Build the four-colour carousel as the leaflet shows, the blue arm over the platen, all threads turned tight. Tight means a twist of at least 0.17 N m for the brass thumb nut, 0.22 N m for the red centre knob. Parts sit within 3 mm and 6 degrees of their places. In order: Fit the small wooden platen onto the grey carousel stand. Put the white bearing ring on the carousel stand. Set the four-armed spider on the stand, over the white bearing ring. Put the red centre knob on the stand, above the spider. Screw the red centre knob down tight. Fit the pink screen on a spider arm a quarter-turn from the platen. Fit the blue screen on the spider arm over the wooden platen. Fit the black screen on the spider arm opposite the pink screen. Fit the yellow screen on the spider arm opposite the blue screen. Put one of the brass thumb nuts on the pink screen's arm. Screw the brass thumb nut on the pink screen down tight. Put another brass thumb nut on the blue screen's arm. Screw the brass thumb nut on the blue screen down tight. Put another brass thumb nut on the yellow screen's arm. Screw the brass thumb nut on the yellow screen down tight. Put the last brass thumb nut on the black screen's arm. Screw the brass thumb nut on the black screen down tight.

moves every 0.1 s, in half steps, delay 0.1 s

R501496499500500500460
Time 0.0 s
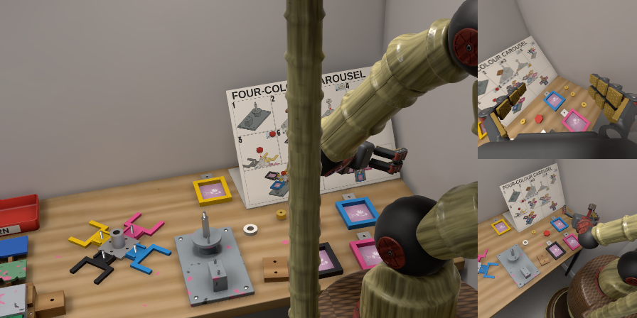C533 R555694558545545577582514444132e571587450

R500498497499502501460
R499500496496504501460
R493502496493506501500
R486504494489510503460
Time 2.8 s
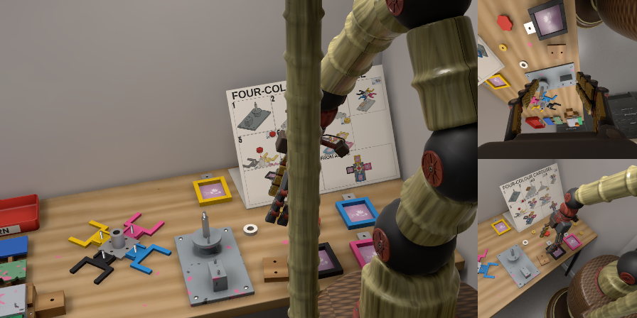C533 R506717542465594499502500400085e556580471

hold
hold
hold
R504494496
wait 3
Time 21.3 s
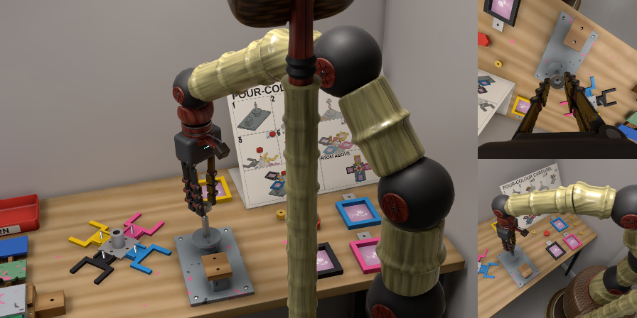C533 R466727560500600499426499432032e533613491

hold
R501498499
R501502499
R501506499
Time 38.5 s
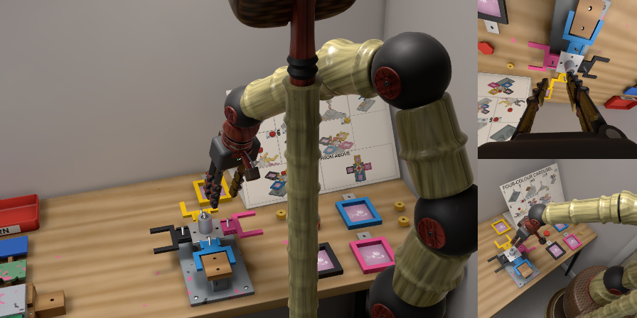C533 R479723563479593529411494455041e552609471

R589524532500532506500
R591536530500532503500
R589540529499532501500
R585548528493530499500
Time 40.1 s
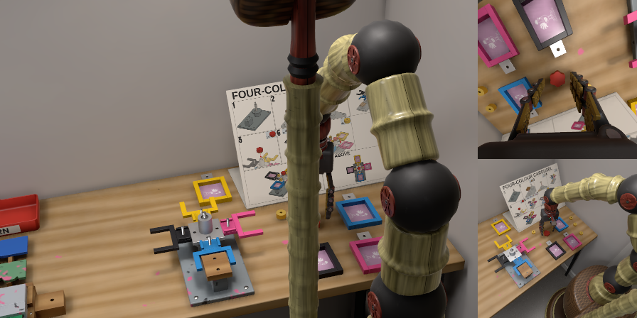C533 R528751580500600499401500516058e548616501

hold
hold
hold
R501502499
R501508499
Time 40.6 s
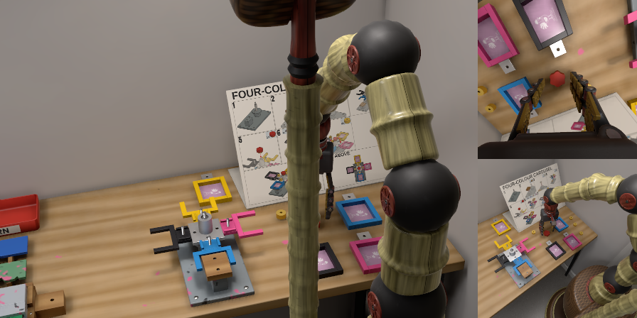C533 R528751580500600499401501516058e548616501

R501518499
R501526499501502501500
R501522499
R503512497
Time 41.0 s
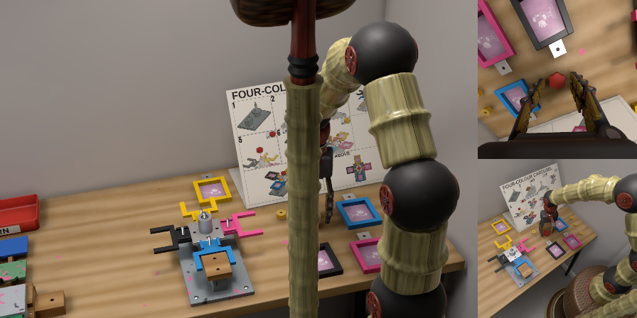C533 R528756580500600499401500516058e548617504

R503504497
hold
hold
R501496499500500500472
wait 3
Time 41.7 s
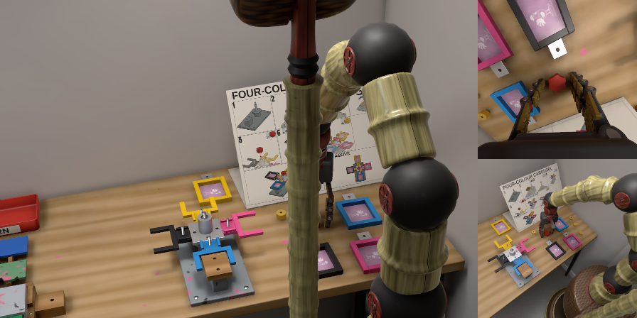C533 R528758580500600499401500517058e548618505

hold
hold
hold
hold
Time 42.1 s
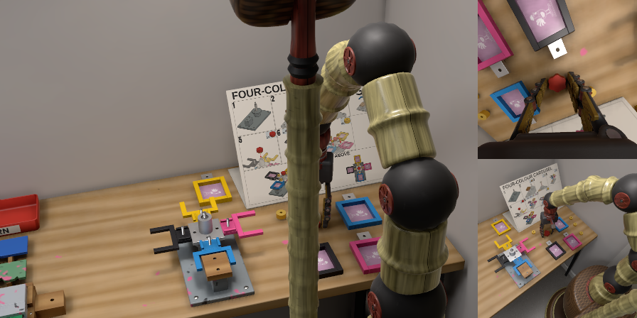C533 R528758580500600499401500517043e548618505

hold
hold
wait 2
R499486499500496500500
R494474497500490500500
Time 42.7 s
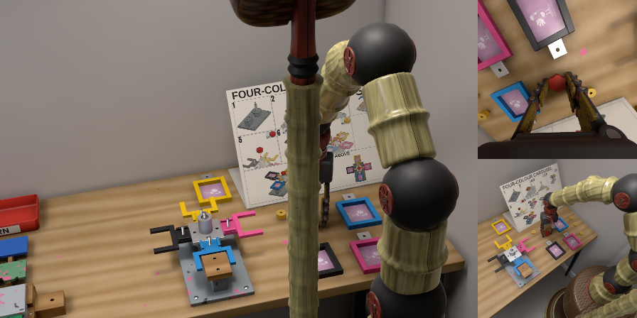C533 R528758580500600499401500517039e548618505

R484462493504478501500
R473458487507464501500
R463456486514450503500
R457458486521442504500
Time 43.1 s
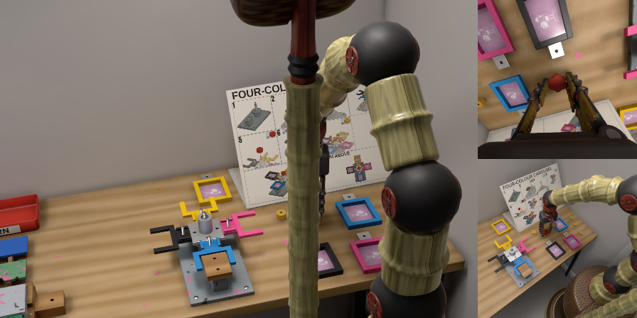C533 R524751579500600502400500500039e548615499

R455460486527440504500
R455462486528440503500
R455464486530440501500
R455464486528440500500
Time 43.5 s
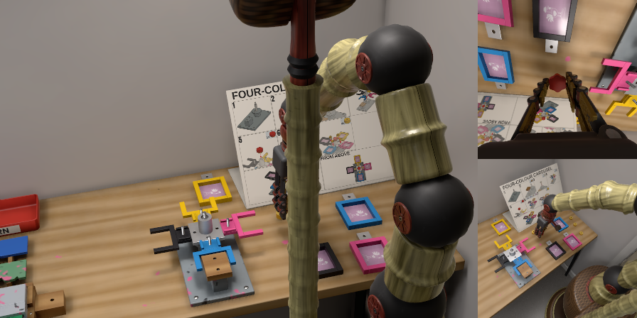C533 R514743576493598520410502456039e550612485

R453464485524438496500
R452464483520438491500
R450466482515438487500
R449466483510436484500
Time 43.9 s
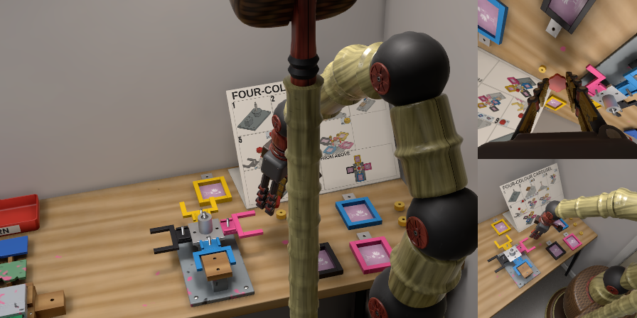C533 R503736573484593532440517422039e553610475

R450468482508436483500
R450470482510438484500
R450472482508438483500
R453472482503436480500
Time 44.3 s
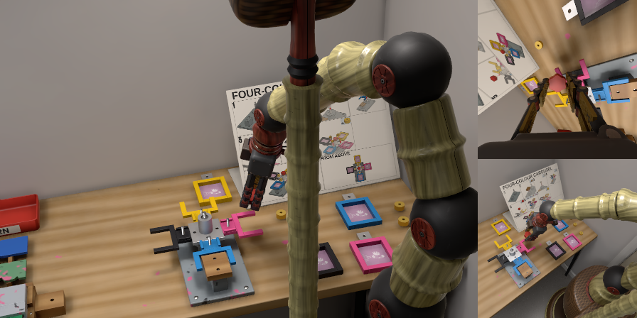C533 R492730570480593531486529405039e553609473

R453476482496438479500
R455478483490440476500
R456482482486440475500
R456484482483440475500
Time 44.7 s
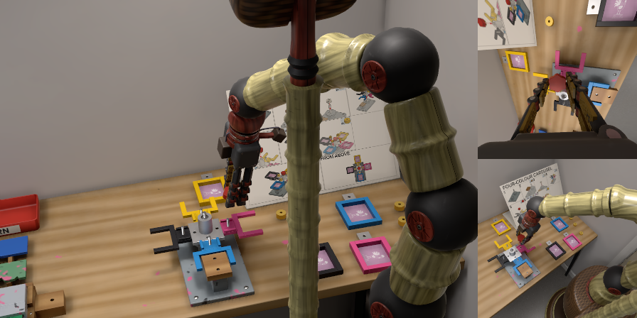C533 R481725566484597520535525410039e548609478

R457486483483440478500
R459490482483440480500
R463498483487446487500
R470502487493456493500
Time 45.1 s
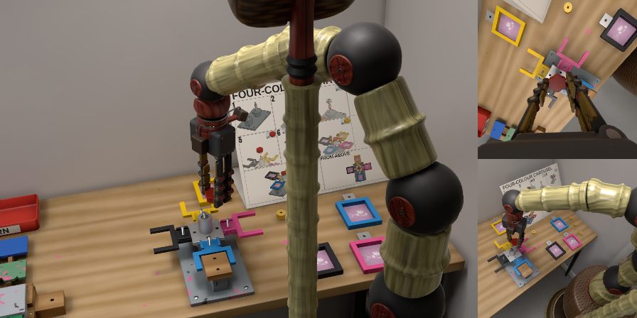C533 R471722562497600503575504434039e537611488

R482506490496470499500
R490508493497484500500
R497508497500492500500
R501504499
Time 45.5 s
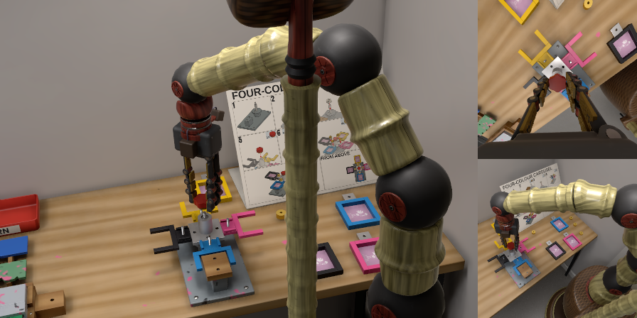C533 R466724560500600498589499454039e532613492

R503502497
hold
hold
R501496499
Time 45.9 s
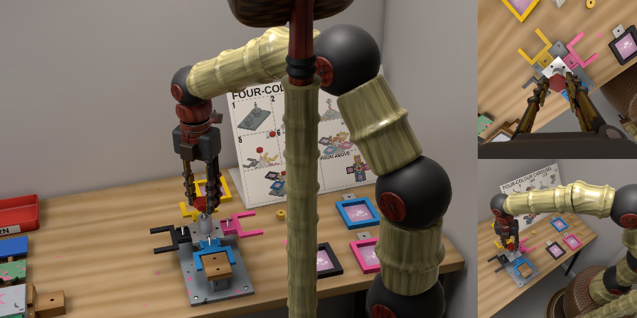C533 R466726561500600499589499455039e532613492

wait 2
R503498497
R503502497501500501500
R503506497504500501500
R503506497
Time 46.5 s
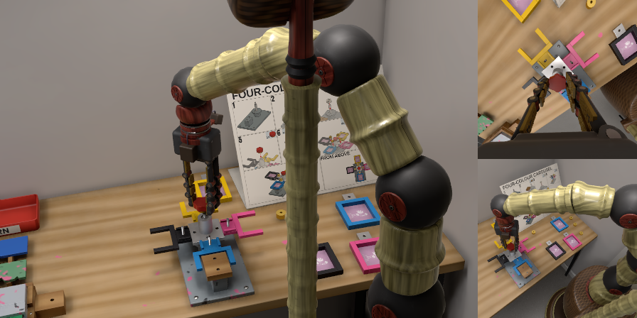C533 R466726560500600499589500455039e532613492

R503506497
R503506500
R503506500
R503510500
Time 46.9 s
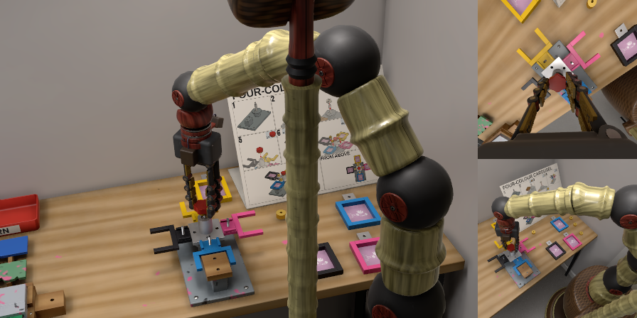C533 R466728560500600500589500455039e532613492

R501496499
hold
hold
hold
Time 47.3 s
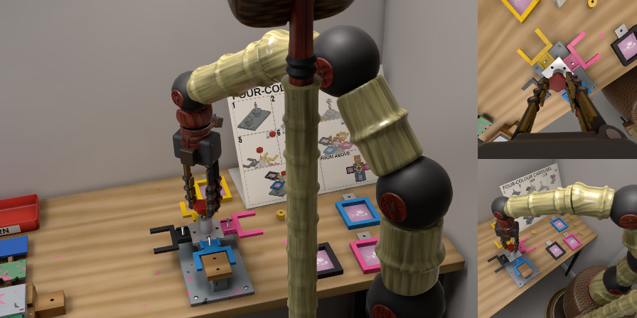C533 R465728560500600500589500455039e532613492

hold
hold
R503498500
R503502500
R503504497
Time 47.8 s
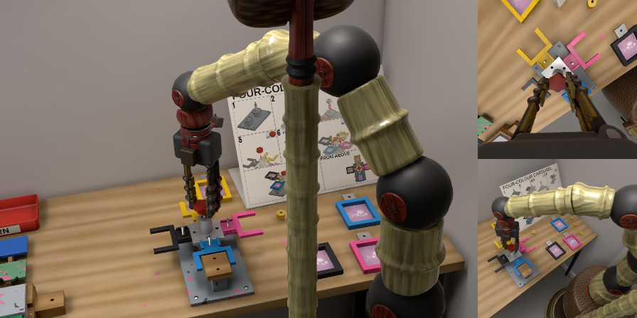C533 R466728560500600500589500455039e532613492

R503506497
hold
R503504497
hold
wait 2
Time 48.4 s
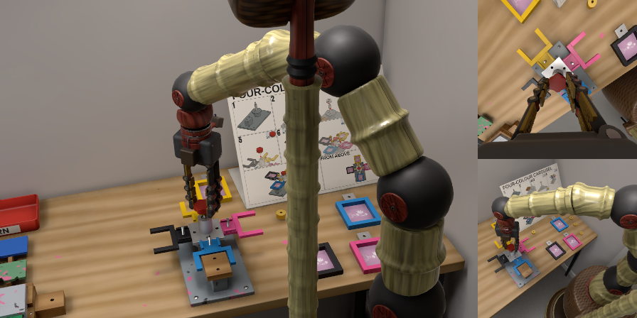C533 R466728560500600501589500455039e532613492

R501504496
hold
R501504499
hold
R501504499500500500500
R503504500
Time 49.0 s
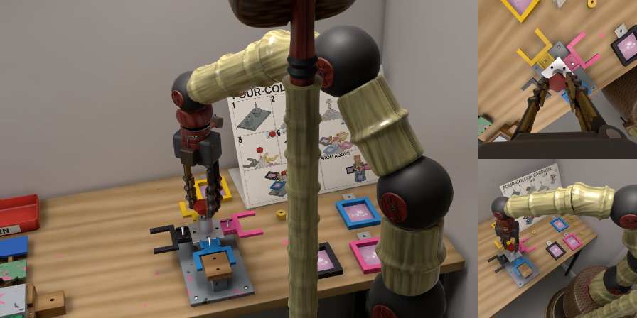C533 R466728560500600500589500455039e532613492

R504502501
R506504500
R506502497
R504500499
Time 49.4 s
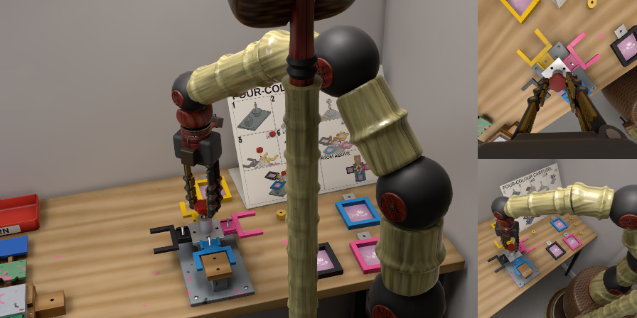C533 R466729561500600500589500455039e532614492

R501496499
R501500499
R501502499
R501504499
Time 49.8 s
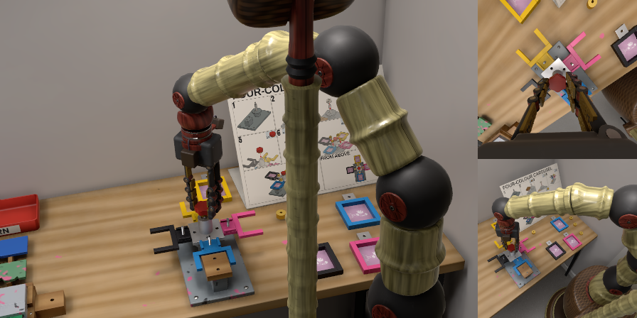C533 R466729561500600500589500455039e532614492

R501504499
R503504500500500500500
R503506500
R503506497
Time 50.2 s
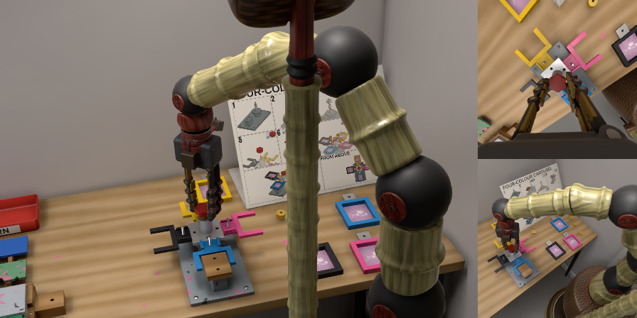C533 R466730561500600500589500455039e531614493

R503508497499500499500
R503506497
hold
hold
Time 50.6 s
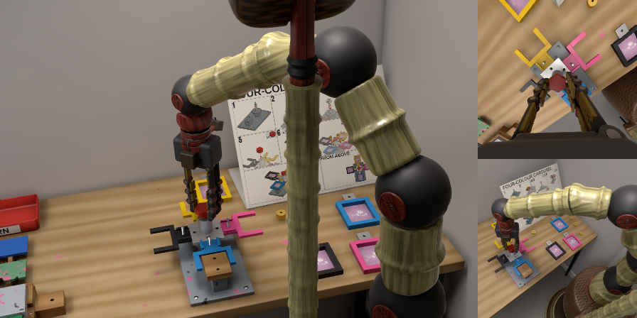C533 R466730561501600500589499455039e531614493

R504504496
R501496499
hold
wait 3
R503498497501530501500
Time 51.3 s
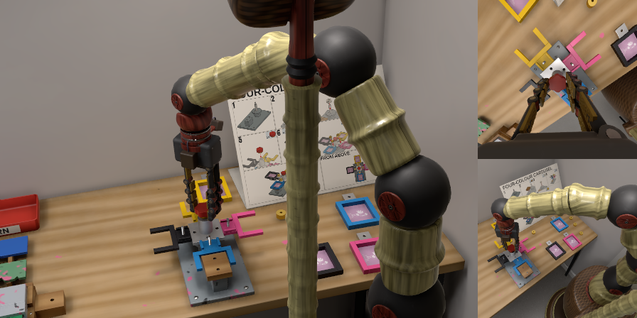C533 R466730561501600500589499455039e531614493

R503498497501562501500
R504498499501586501500
R504498499500600503500
R506498497500606503500
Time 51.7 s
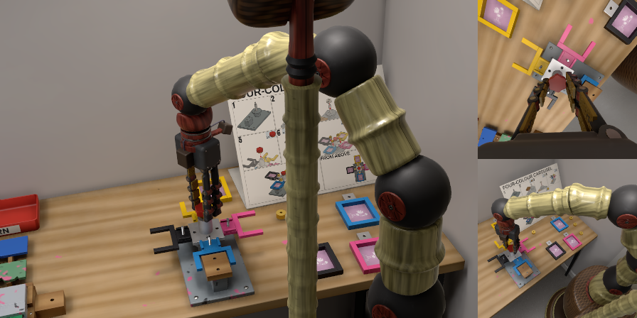C533 R466730561501600500564499423039e531614493

R504498496501604501500
R504498496501578501500
R504498496501550501500
R504498496501538501500
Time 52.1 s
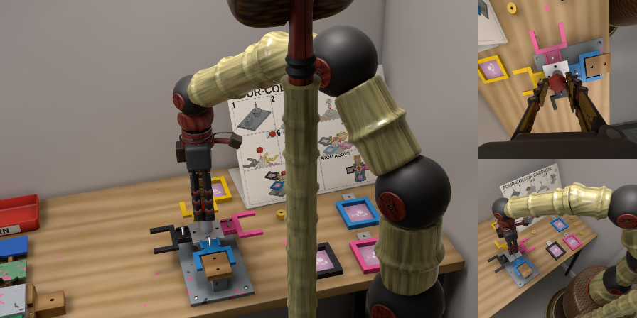C533 R466730560500600499498499400039e531614493

R504498496501536501500
R504498496500536500500
R504498496501542499500
R504498496501566499500
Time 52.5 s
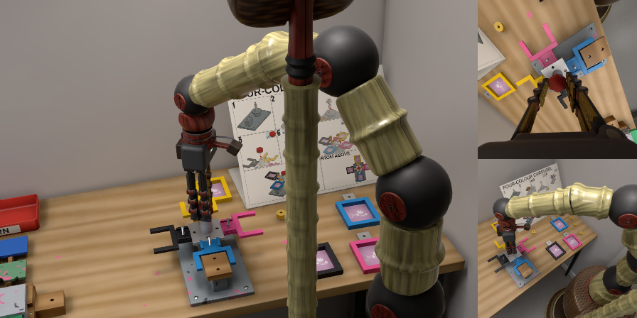C533 R466730560499600499470499405039e532614492

R506498494501592501500
R504498493501606501500
R504498493500608500500
R503498494500608500500
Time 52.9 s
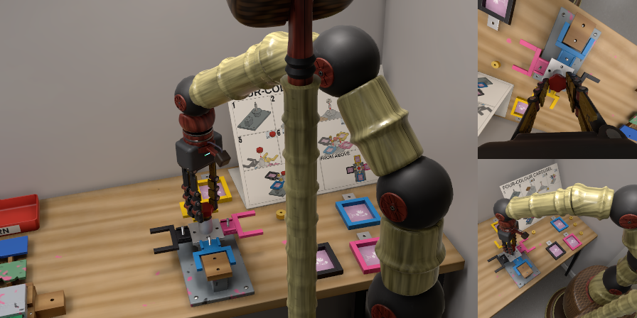C533 R466730560499600501419500441039e532613492

R503498494500608500500
R503498494499608501500
R501498493500608503500
R501498493501608501500
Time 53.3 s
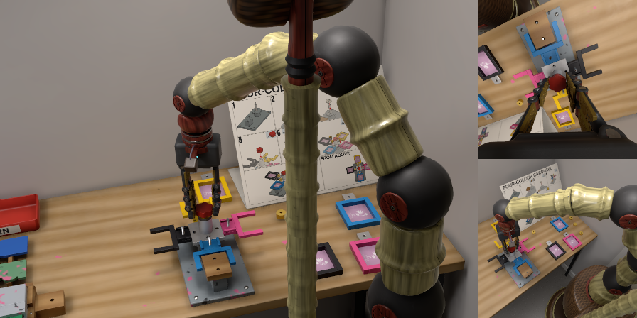C533 R466730560500600501402500519039e532613492

R501498493499608501500
R500498494499610501500
R500498494500610503500
R501498496500608503500
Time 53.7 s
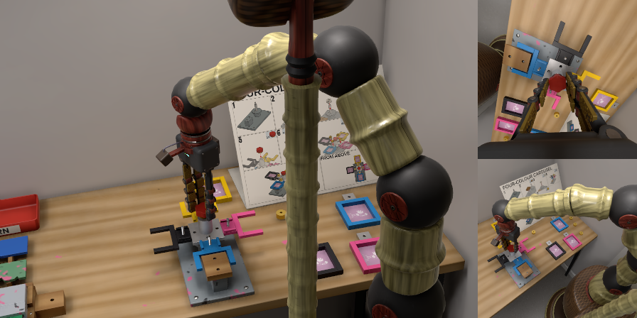C533 R466731560501600502448499585038e531614492

R501498496500606503511
R501498496501592501500
R501498496500568500500
R501498496500510500500
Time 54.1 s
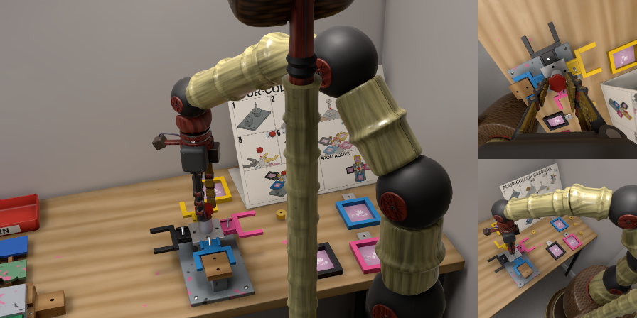C533 R466731560501600502522498598038e531614492

R501496496500450500500
R503496497500410500500
R504496499500392500500
R506496497499384499500
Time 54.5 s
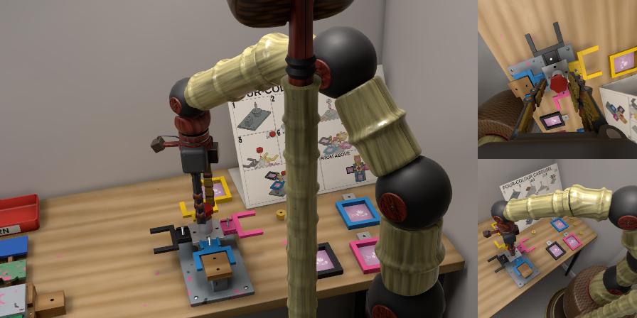C533 R465731560501600502497498600050e531614492

R506496497499382499500
R504496499499382499500
R504496499500384500500
R504496499500384500500
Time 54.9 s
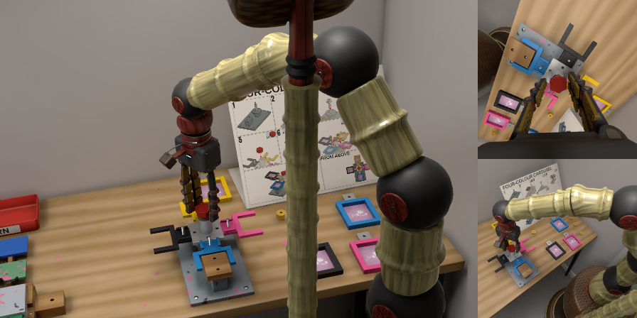C533 R466731560501600501421500561050e531614492

R504496499499382499500
R503496500500382497500
R503498500500384497500
R501496499499384499500
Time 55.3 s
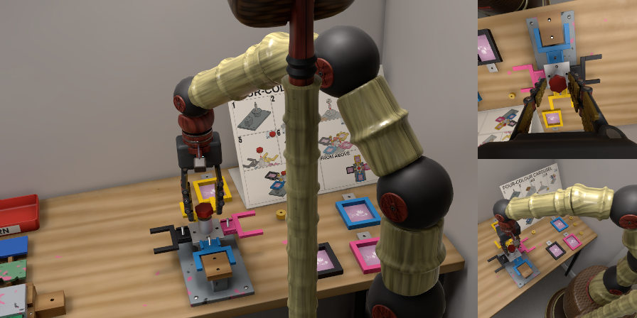C533 R466731560500600501403500477050e532613492

R503496500500382500500
R503496500500382500500
R501496499501382499500
R500496500501382499500
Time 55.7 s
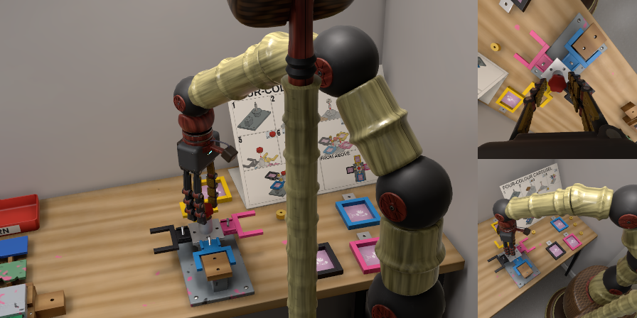C533 R466731560500600500457500410050e532614492

R501496499500384497500
R501496499499384499500
R501496499500382500500
R501496499500382500500
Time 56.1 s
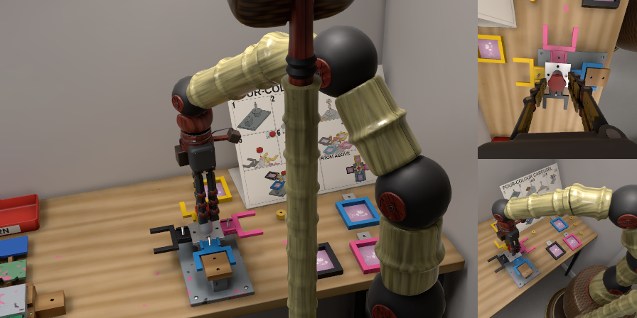C533 R466731560501600500543500410050e531614492

R503496497500384500500
R501496499500384500500
R501496499500386500485
R500496497500400500500
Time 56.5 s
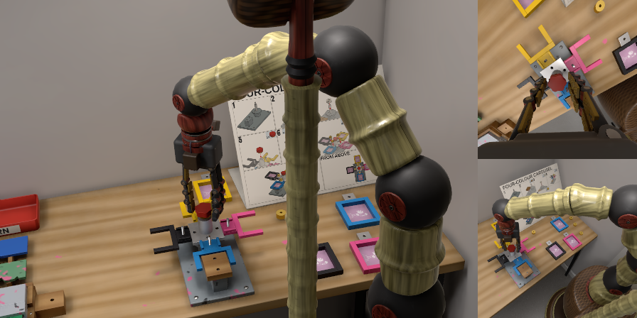C533 R466730560500600500597500476050e531614492

R501496496500426500500
R503496497501486501500
R504496499501548501500
R501496499501590501500
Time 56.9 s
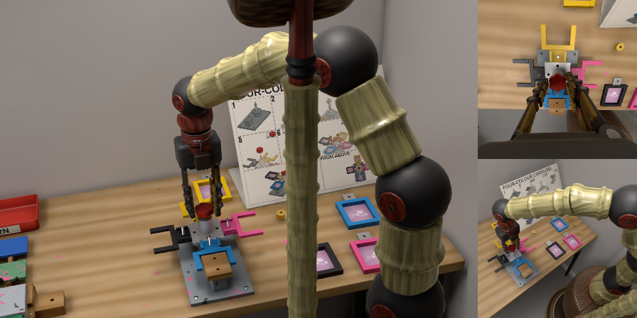C533 R466730560500600501597500525039e531613492

R501496499500610500500
R503496497500616503495
R504496499500618503500
R504496499501618501500
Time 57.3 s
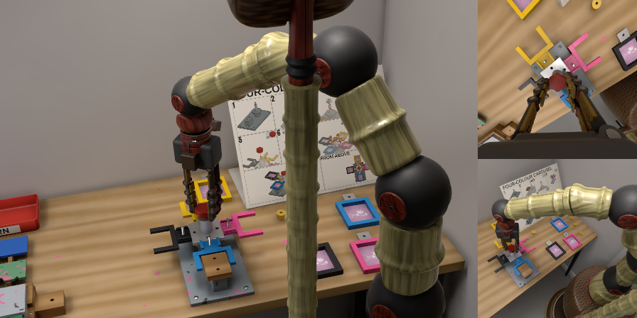C533 R466730560501600501587500451039e531614492

R504496499501612501500
R506496497501584501500
R506496497501556501500
R506496497500542500500
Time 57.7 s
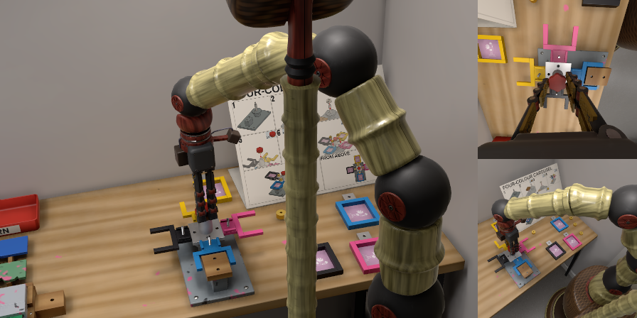C533 R466730560501600501526501404039e531614492

R504496496500538500500
R504496496500538500500
R504496496500544500500
R504496496500572500500
